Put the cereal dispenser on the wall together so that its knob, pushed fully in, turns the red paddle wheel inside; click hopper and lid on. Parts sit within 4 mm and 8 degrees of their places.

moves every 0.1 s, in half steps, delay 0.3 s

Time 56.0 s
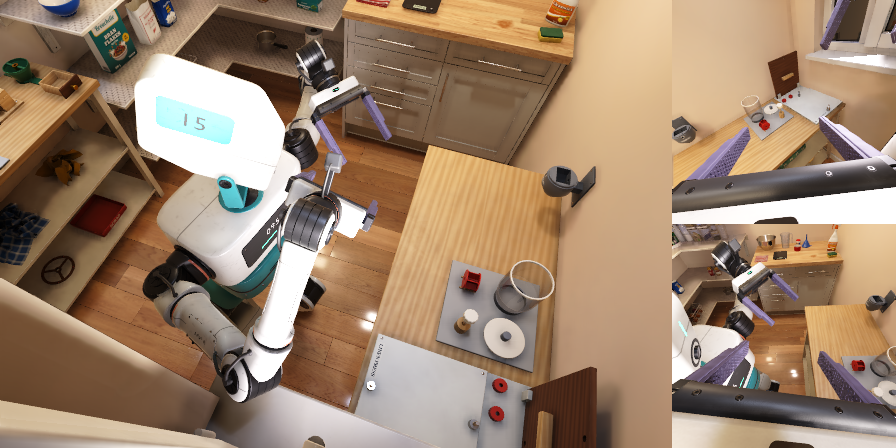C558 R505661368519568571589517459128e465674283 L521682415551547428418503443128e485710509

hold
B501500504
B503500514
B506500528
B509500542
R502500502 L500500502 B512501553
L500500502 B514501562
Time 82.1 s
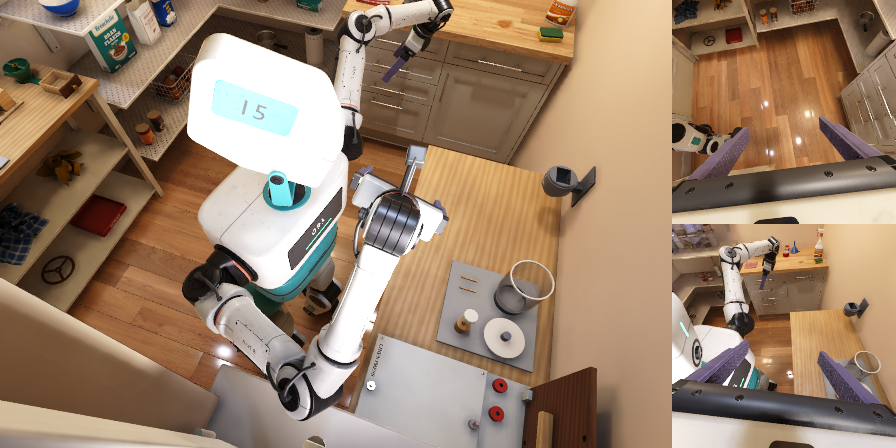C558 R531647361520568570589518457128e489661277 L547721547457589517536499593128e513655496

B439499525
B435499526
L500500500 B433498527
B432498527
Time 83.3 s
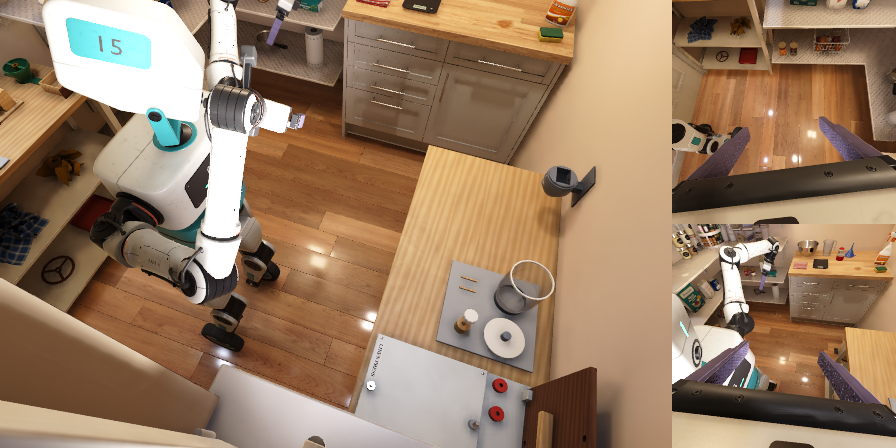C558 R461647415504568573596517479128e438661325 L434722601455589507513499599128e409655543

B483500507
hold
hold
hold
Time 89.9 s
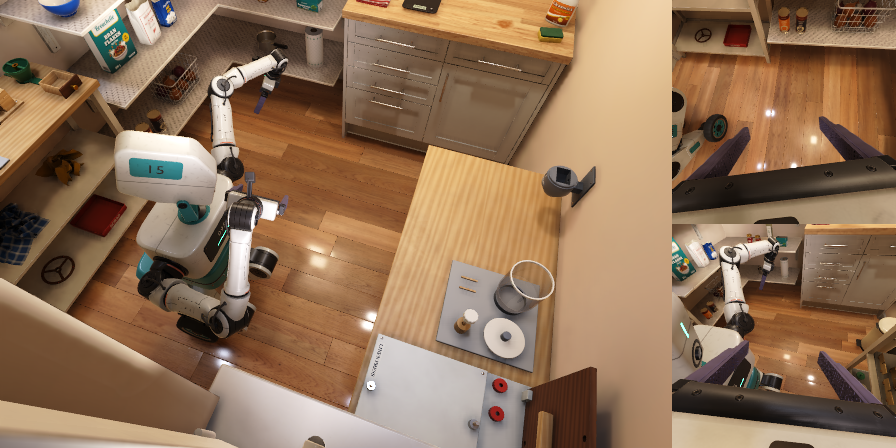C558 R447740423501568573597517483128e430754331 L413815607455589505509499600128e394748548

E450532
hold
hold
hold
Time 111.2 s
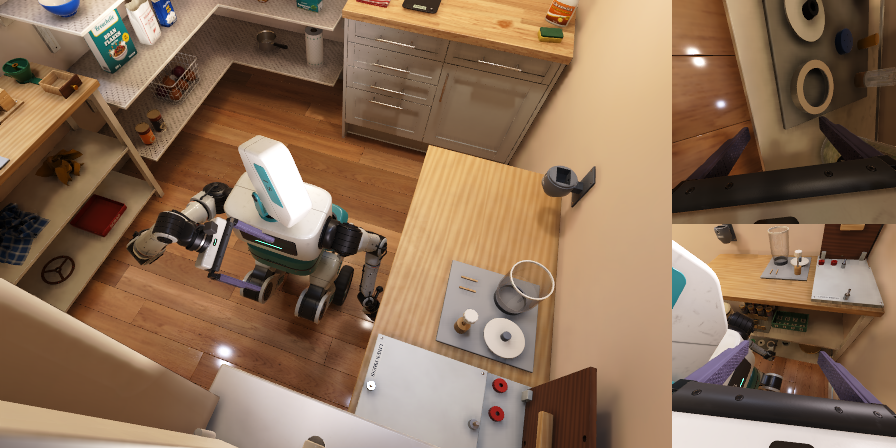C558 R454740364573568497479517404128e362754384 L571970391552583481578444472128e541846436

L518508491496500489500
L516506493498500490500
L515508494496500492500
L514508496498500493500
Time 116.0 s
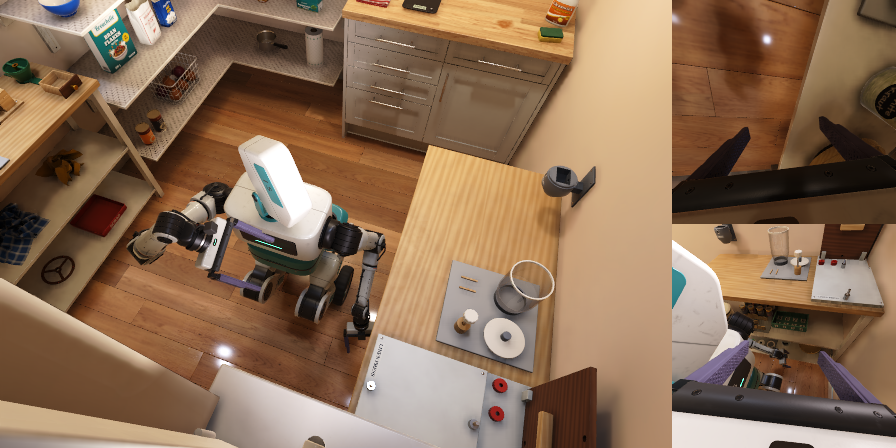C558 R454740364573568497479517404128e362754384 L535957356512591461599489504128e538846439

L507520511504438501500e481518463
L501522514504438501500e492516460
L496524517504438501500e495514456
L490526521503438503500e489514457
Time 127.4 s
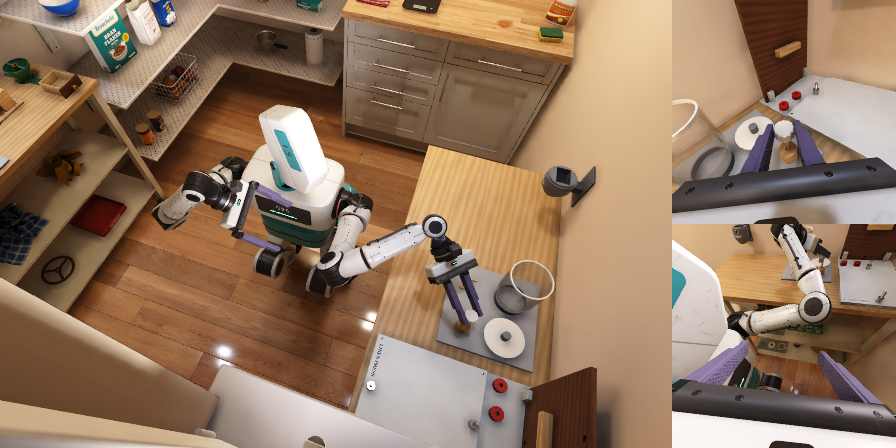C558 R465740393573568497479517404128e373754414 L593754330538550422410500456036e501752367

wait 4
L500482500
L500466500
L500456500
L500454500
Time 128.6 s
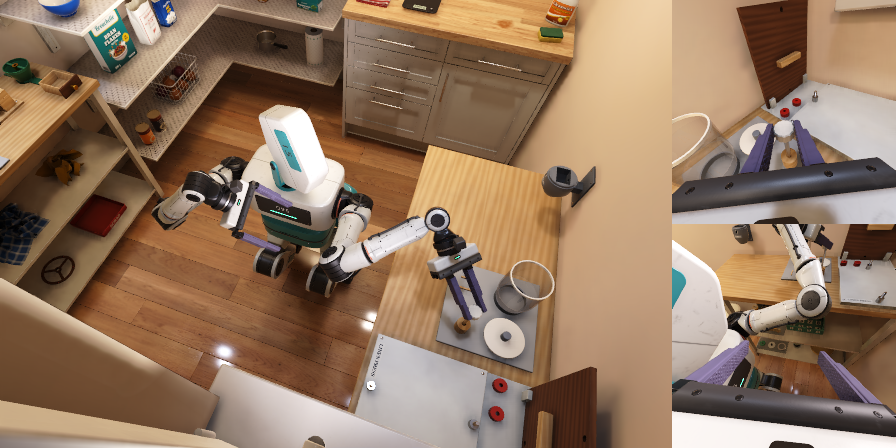C558 R465740394573568497479517404128e373754414 L592744330538550422410500456036e503748368

L500498500
hold
hold
L500500500
L497496500
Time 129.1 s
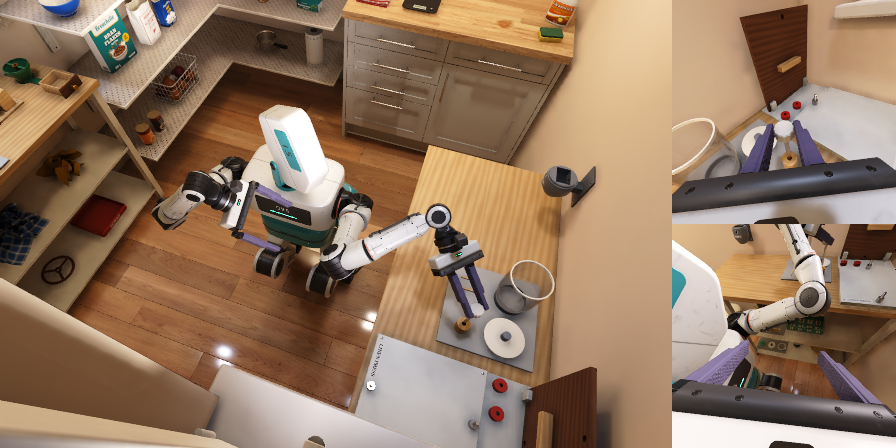C558 R465740393573568497479517404128e373754414 L593741330538550422410500456036e503746369

L486478504494496495500
L472454508485494490500
L451428511474494484500
L434408513467494480500
L414402512462498476500e428538515
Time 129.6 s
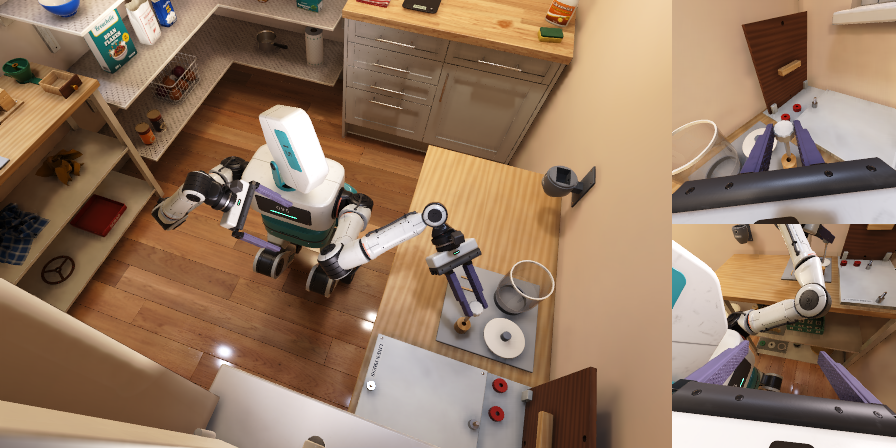C558 R465740393573568497479517404128e373754414 L591738331541546421411500454036e502746369

L404408509462502474500e454566496
L395418501466508472500e472582484
L385426495468512470500e492588478
L377436491471516466500e494588482
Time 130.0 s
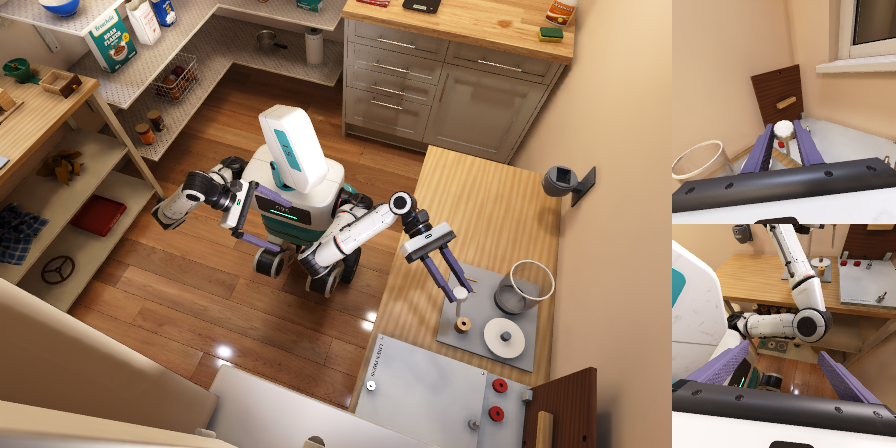C558 R464740394573568497480517404128e373754414 L574718334548517414413502452036e487751373

L375450484475518458500e502590486
L373462480481518451500e503588490
L377478475488518443500e503580497
L388496472493514440500e507576501
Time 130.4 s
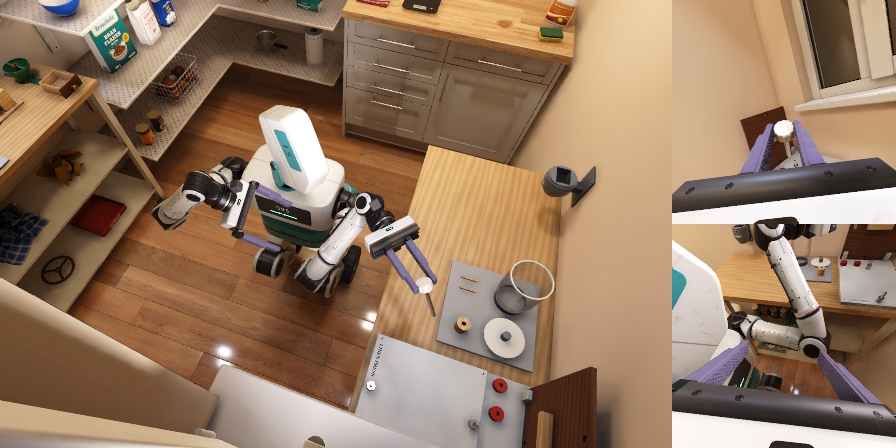C558 R464740394573568497479517404128e373754414 L545701332538482409410517459036e483775369

L400516466497510438500e518580500
L407536459504510436500e528576497
L412552455510508438500e533570499
L416570451514508439500
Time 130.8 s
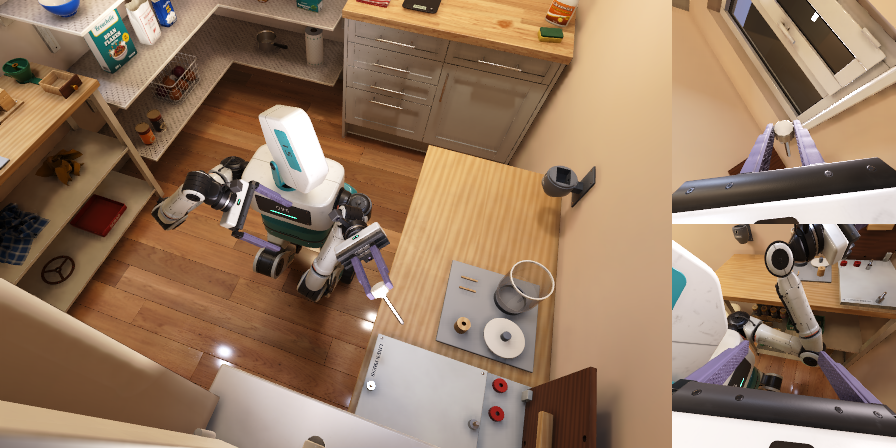C558 R465740394573568497479517404128e373754414 L523699327519465408419548465036e484788368

L417586449516508440500
L425600450519510443500
L430608452521512447500e542560512
L438614456523512454500e541556513
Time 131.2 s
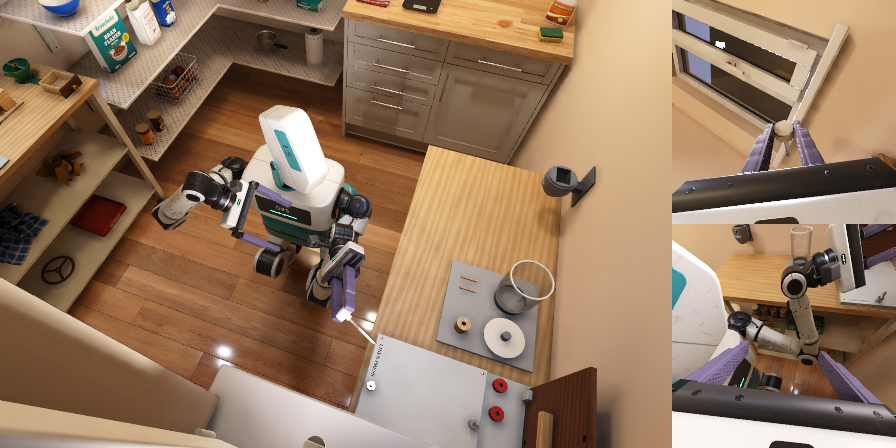C558 R465740393573568497479517404128e373754414 L501715316495470405453585476036e492808369

L445620459525512458500e533552517
L453624463524512462500e530548520
L459626468525512467500e530546523
L463632472528512469500e526542525
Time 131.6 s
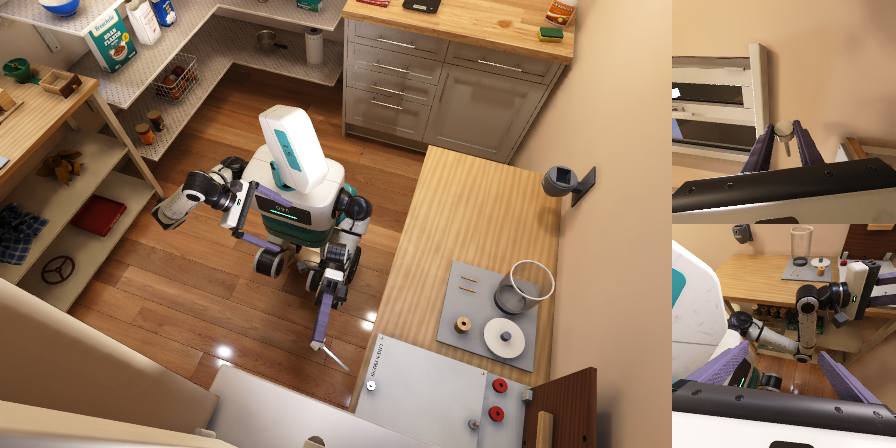C558 R465740394573568497479517404128e373754414 L488737307481489403482598492036e498818372

L471632476529512472500e524540525
L477634481528510476500e522538526
L482636487529510478500e521536528
L488636493529510480500e521532528
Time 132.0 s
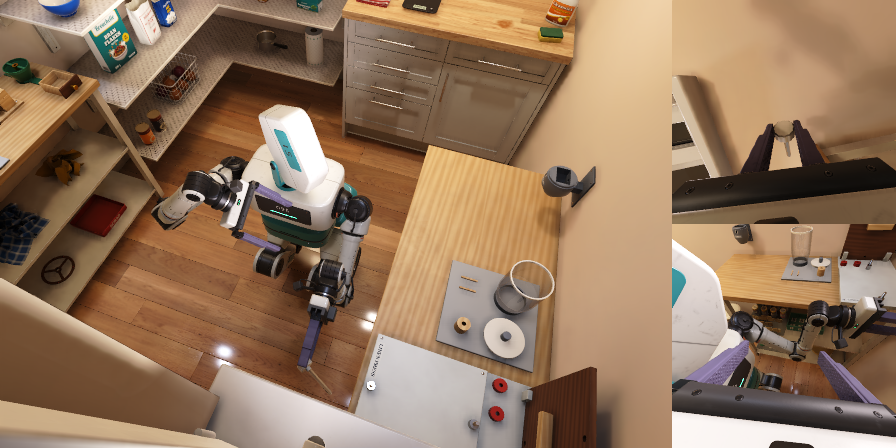C558 R465740394573568497479517404128e373754414 L479765300472514405508599512036e505829377

L491636498531508484500e518530528
L496638502533506486500e515528528
L499636507533506486500e514526530
L504636514533504489500e514526530
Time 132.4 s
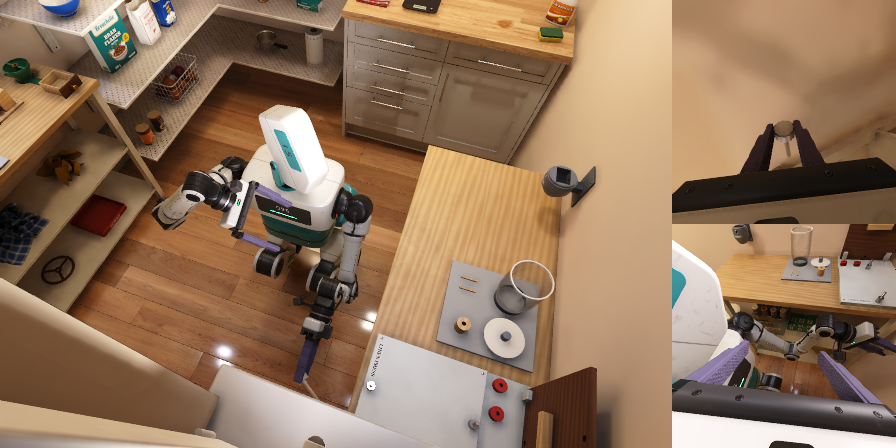C558 R464740393573568497479517404128e373754414 L476796298469539413525591532036e510837383

L507634519533502491500e513526532
L514634524533500491500e513524532
L517632530533500491500e511522533
L519630534535498493500e511520533
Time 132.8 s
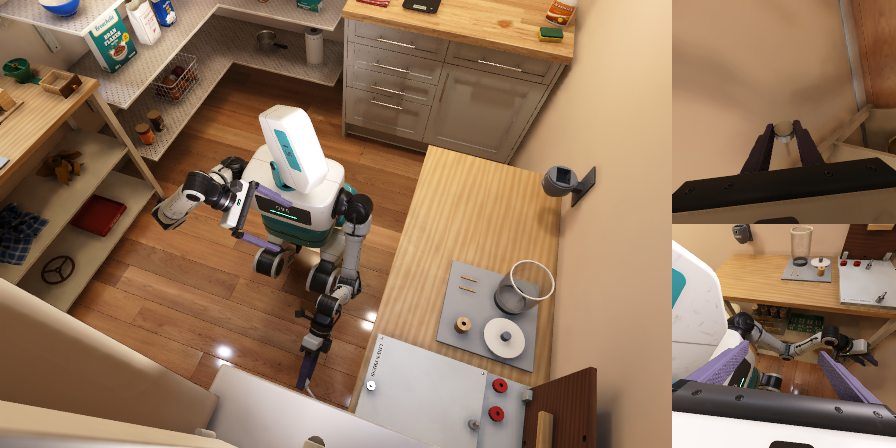C558 R465740393573568497479517404128e373754414 L476826300471562427535578552036e513843390

L522628539534496494500e510518532
L525626545534494494500e510520535
L526624550534492494500e509518533
L530620554534490494500
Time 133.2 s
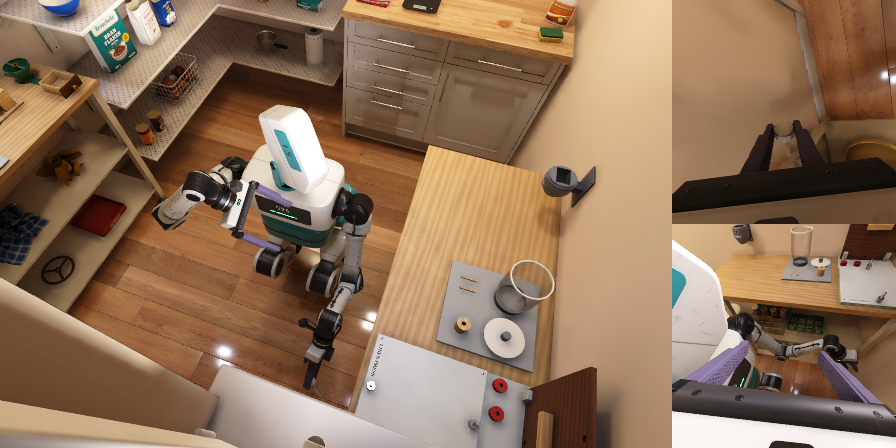C558 R465740394573568497479517404128e373754414 L480856307476580446538560571036e516848397

L535616558532490493500
L537612562531488494500
L539610566531486494500
L540608570532484493500
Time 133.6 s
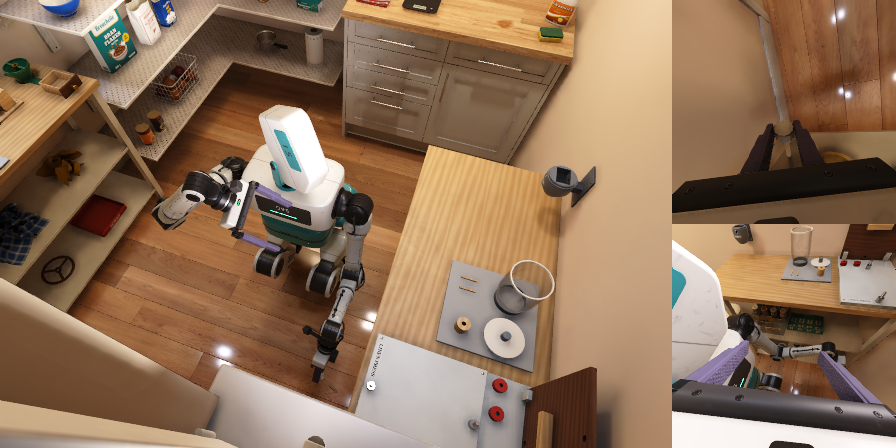C558 R464740393573568497479517404128e373754414 L486883318482593467535538586036e518852405

L542604574530482492500
L545600577528478492500
L548596579528478492500
L549592582526478491500e515506526
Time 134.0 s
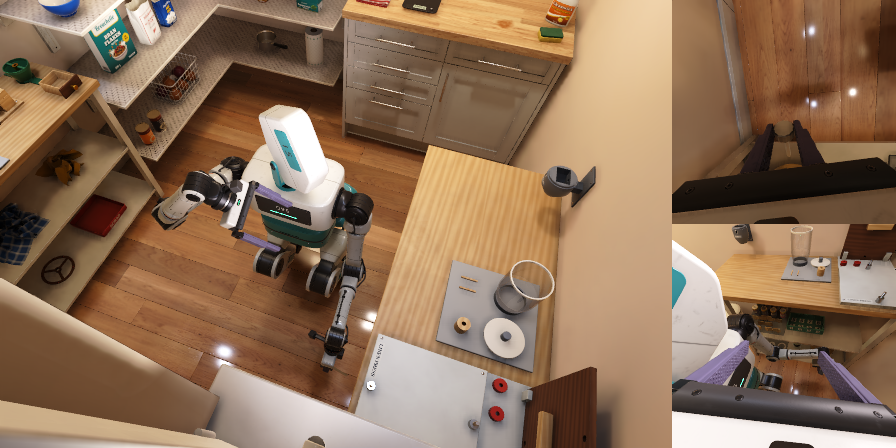C558 R465740393573568497479517404128e373754414 L495908333489599488526514595036e519855412

L550590584525476489500e533504523
L552588585523472485500e530504523
L553586586520470485500
L555582587518470484500
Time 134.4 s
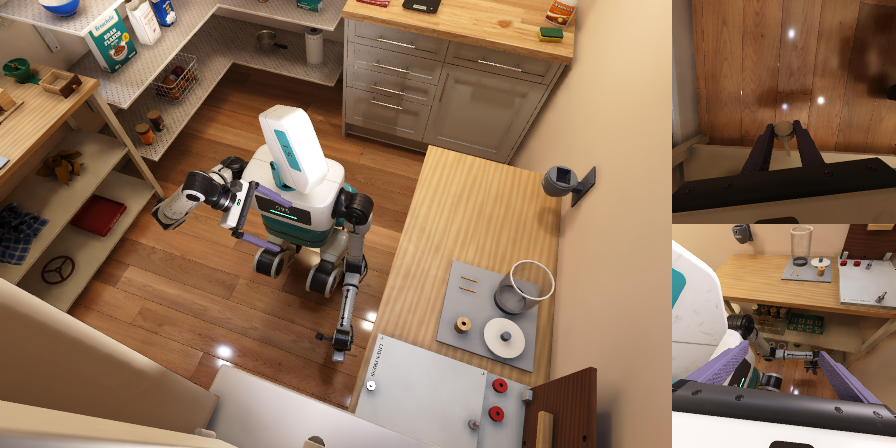C558 R465740394573568497479517404128e373754414 L505929351496600508509493599036e521857419

L555580587515470482500
L556578589511468481500
L556576589508466478500
L558576590504466477500e512502526
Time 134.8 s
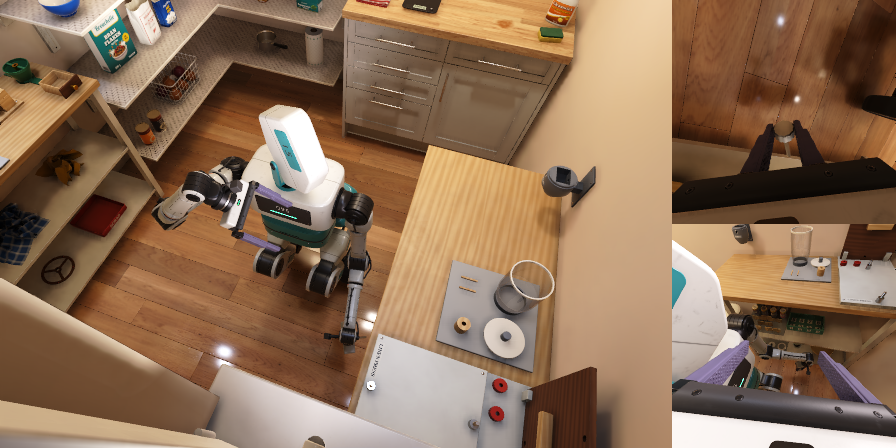C558 R465740393573568497479517404128e373754414 L517948370504597523485478596036e525858424

L557574587499466476500e514502524
L562572585495466475500e508502525
L557568582492466475500e508502522
L548560571490470478500e509500521
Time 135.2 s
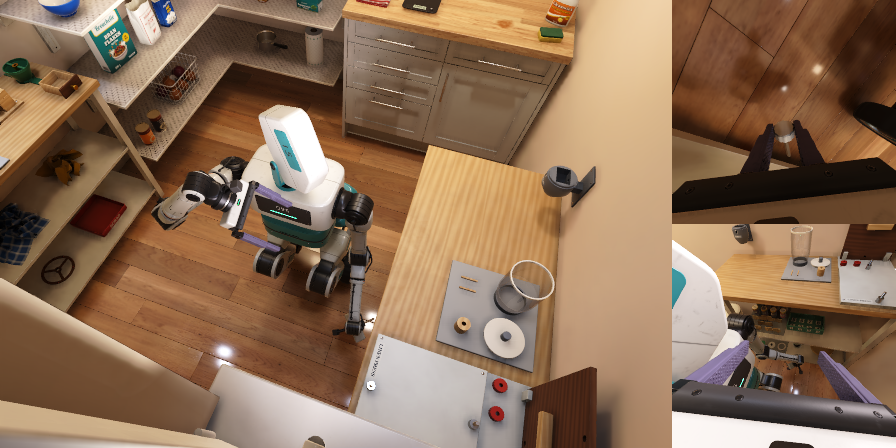C558 R465740394573568497479517404128e373754414 L532968393514594531453479586036e527858431

L539548559487476481500e506500518
L526532540489482488500
L516520524492488494500
L510510513495494496500e509498502
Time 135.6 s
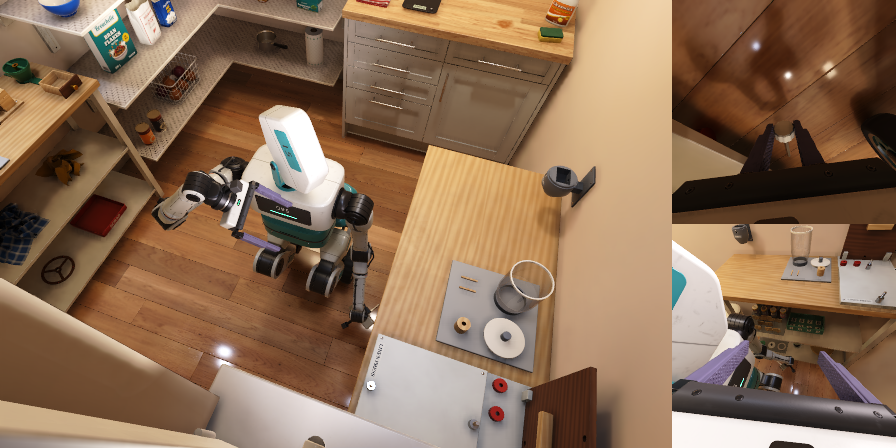C558 R465740393573568497479517404128e373754414 L542980407522593529434492575036e528859434

L505504507e512498502
hold
L498500499500498500500
hold
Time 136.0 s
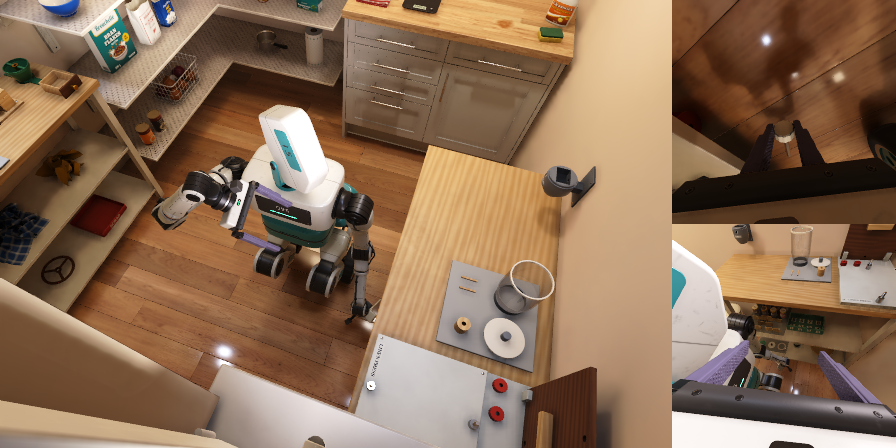C558 R465740394573568497479517404128e373754414 L545984413525593526428500570036e529858436

hold
L500500500
hold
L503500500500502500500
L508502499500514500500
L517504501501528498500e515498504
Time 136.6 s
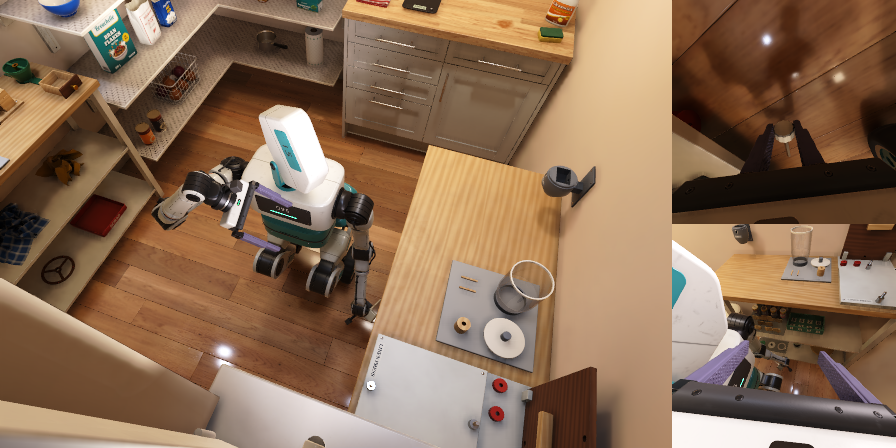C558 R465740393573568497479517404128e373754414 L545984412525593526428500569036e530858436

L524506499501534498500
L529508496501534498500
L532508493501536498500
L533508489501536498500
